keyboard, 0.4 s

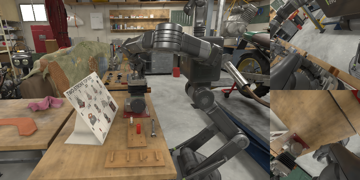R -13 235 1340, 24 0 -97, -2 100 -1, 66, tips 15 6 124, 24 87 125, 6 88 126, -10 40 66, -21 39 59. L 33 248 970, 4 100 9, -44 10 -89, 0, tips 13 -43 121, 22 -58 125, 6 -50 121, -10 -41 57, -22 -41 52. Base. Camera 499, -1 33 94, 100 2 0

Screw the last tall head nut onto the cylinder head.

R> w1 L> r1 w3 e17 thumb -1 -2 -2 index 0 2 0 middle -1 2 -1 ring 0 -1 -1 B 0 0 -0.1
